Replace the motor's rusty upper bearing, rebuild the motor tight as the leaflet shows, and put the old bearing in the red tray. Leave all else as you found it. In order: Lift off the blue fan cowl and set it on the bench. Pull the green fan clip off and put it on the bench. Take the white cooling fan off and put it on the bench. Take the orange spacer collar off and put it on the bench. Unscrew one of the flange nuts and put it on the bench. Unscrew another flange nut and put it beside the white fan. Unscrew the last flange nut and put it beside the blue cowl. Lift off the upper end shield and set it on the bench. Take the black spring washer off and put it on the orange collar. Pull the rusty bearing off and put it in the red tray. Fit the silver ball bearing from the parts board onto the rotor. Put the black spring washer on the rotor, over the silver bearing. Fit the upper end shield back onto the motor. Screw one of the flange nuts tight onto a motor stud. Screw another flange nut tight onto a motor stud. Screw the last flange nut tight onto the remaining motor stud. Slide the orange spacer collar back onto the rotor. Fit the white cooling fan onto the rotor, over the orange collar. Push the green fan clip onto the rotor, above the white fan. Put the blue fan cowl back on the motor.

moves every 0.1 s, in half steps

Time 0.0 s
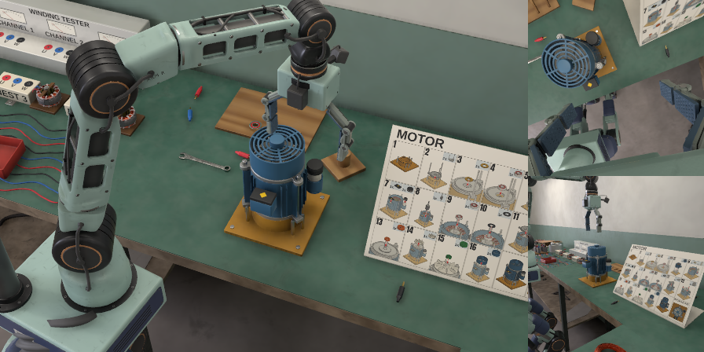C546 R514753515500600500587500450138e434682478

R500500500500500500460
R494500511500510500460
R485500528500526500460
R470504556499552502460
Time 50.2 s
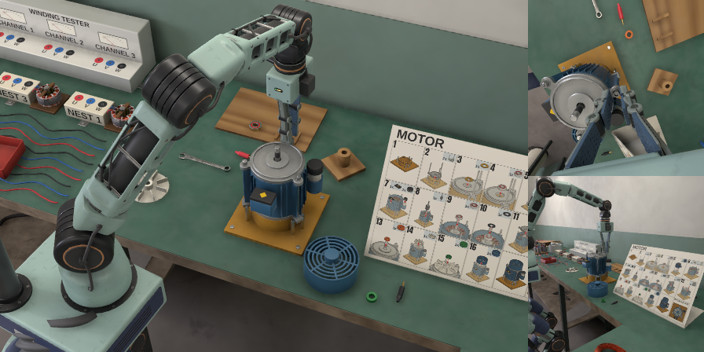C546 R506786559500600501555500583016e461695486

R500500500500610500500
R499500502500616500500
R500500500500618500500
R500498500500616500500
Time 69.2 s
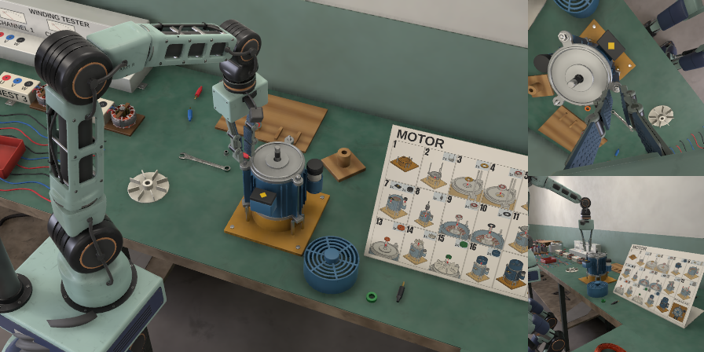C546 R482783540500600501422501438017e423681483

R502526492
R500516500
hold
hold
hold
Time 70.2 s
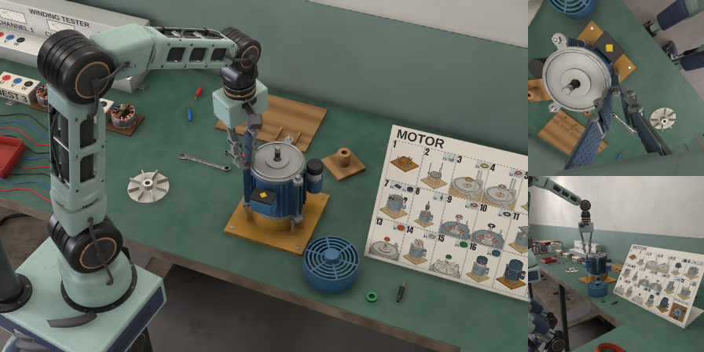C546 R482786540500600501421501438017e424681484

hold
hold
hold
hold
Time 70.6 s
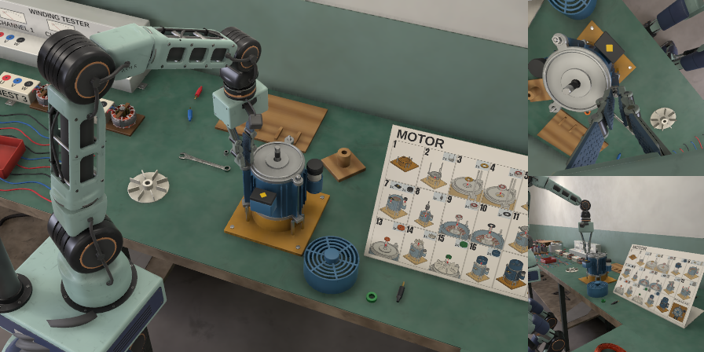C546 R482786540500600501421501438009e424681484

R500500500500494500500
R500500500500464500500
R500500500500430500500
R500500500500404500500
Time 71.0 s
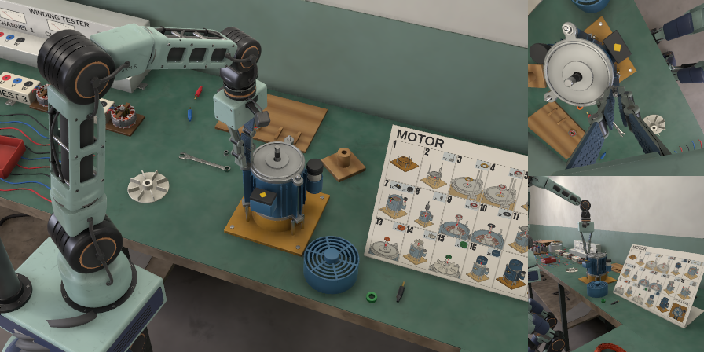C546 R482786540500600501440501420009e424681483

R500500500500390500500
R500500500500384500500
R500500500500382500500
R500500500500382500500
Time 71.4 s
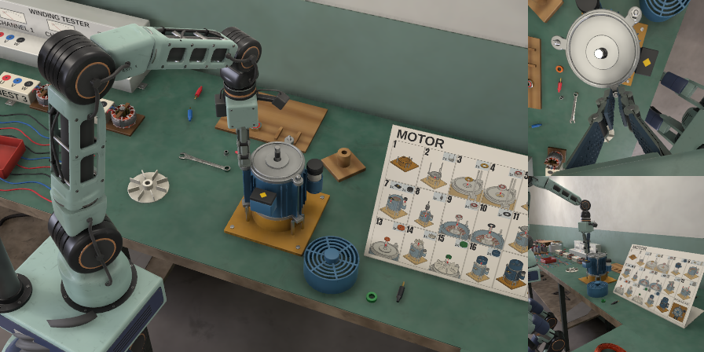C546 R482786540500600501521501402009e424681483

R500500500500382500500
R500500500500384500500
R500500500500382500500
R500500500500382500500
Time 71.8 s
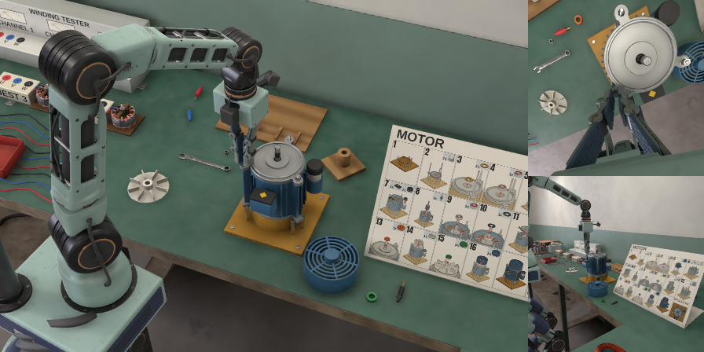C546 R482786540500600501589500455009e424681483

R500500500500382500500
R500500500500382500500
R500500500500384500500
R500500500500382500500
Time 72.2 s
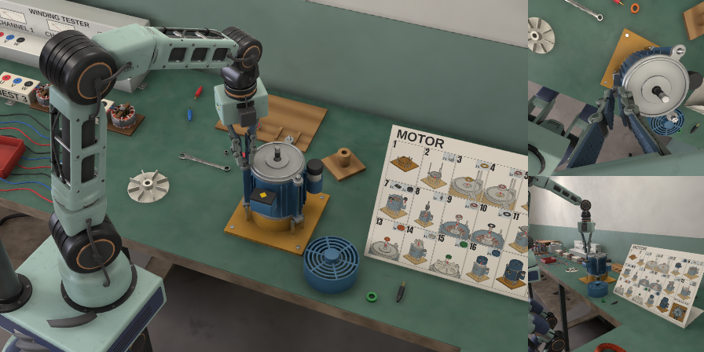C546 R482786540500600500591500542009e425681483

R500502500500386500500
R500502500500398500500
R500502500500414500510
R499502497500452500507
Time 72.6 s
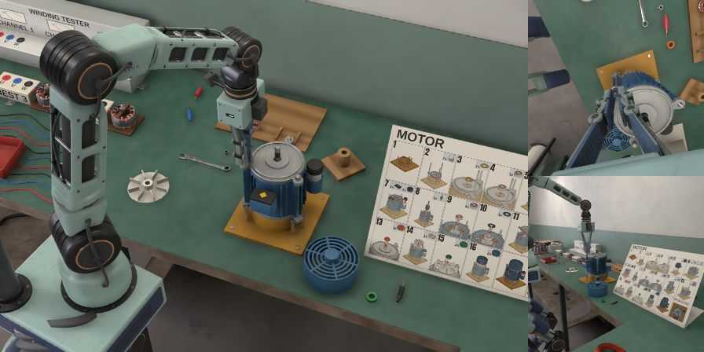C546 R482786540500600500536500593010e425681483

R498502499500484500500
R500500500
R502500501500506500500
R500498500500536500500
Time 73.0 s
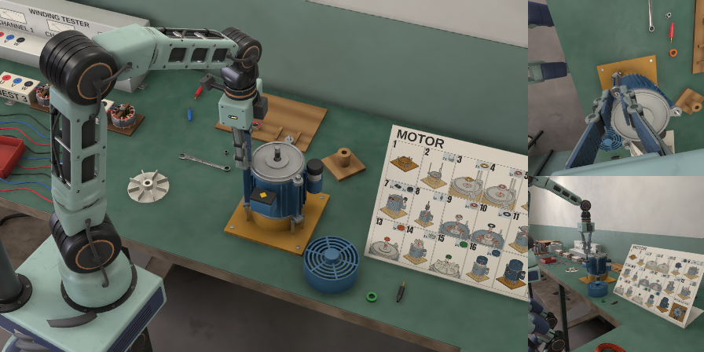C546 R482786540500600500531500595016e425681483

R500500500500568500500
R500500500500594500500
R500500500500610500500
R500500500500616500500
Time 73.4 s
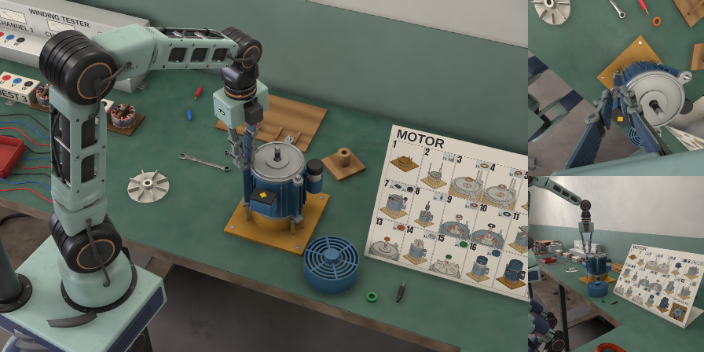C546 R482786540500600500583500555016e425681483

R500500500500616500500
R500500500500618500500
R500500500500616500500
R500500500500618500500
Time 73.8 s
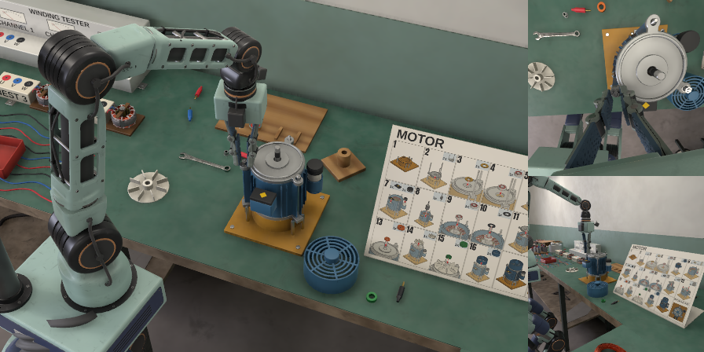C546 R482786540500600501596500471016e424681483

R500500500500618500500
R500500500500618500500
R500500500500616500500
R500500500500618500500
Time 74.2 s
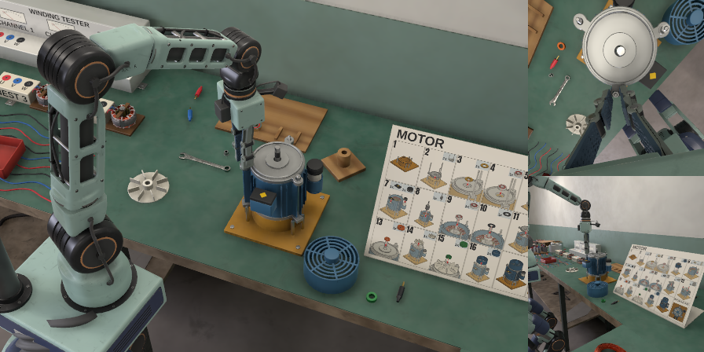C546 R482786540500600501538500407016e424681484

R500500500500618500500
R500500500500616500500
R500500500500616500500
R500500500500618500500
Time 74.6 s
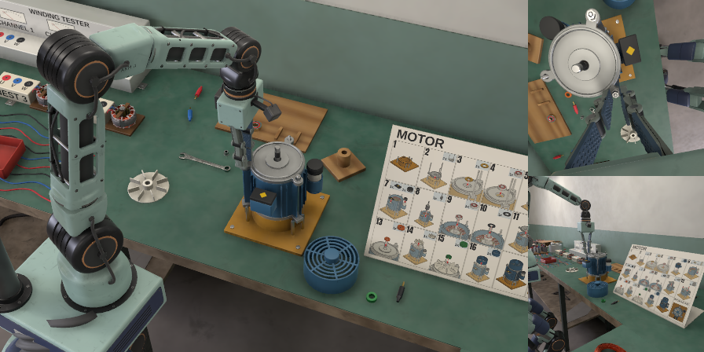C546 R482786540500600500452500412016e424681484

R500500500500616500500
R500500500500604500500
R500500500500584500484
R500500500500548500500
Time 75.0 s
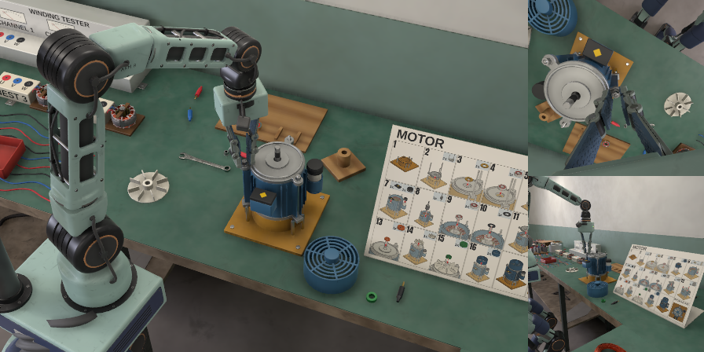C546 R482786540500600500404500471016e424681484

hold
hold
hold
R500500500500500500500
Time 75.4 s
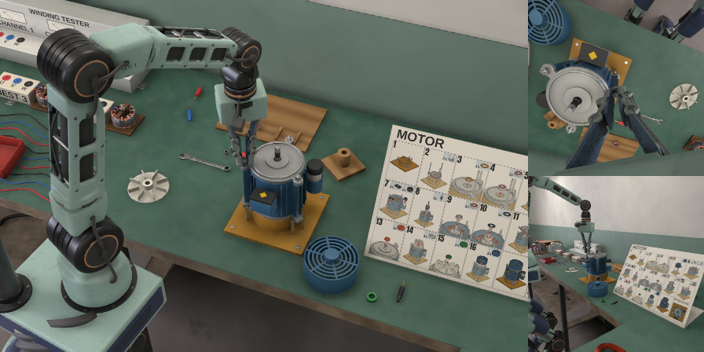C546 R482786540500600500403500478009e424681484

R500500500500494500500
R500500500500466500500
R500500500500432500500
R500500500502406501500
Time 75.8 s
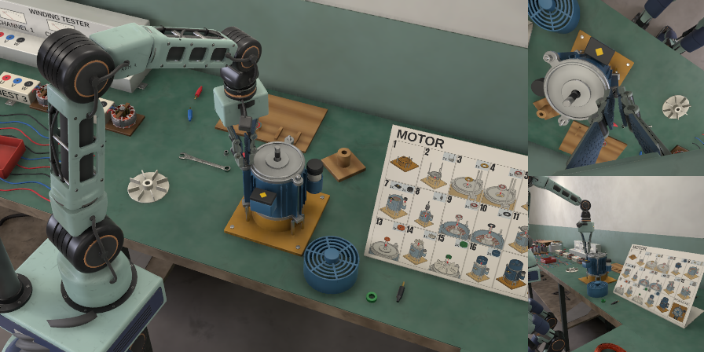C546 R482786540500600500412500453009e424681484

R500500500502390501500e506500492
R498500499500384500500
R498500499500384500500
R498500499500382500500
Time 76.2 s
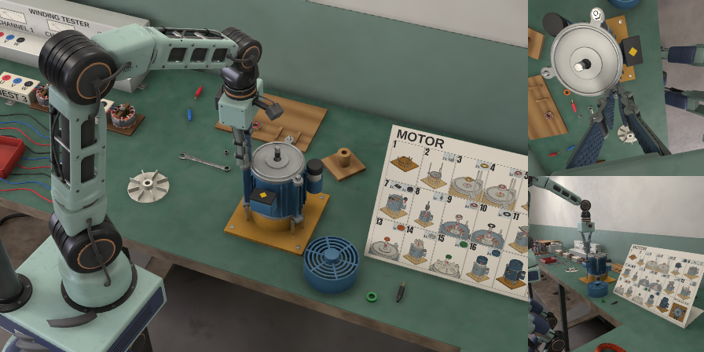C546 R483786540500600501477501403009e424681483

R498500499500382500500
R498500499500380500500
R498500499500384500500
R498500499500384500500
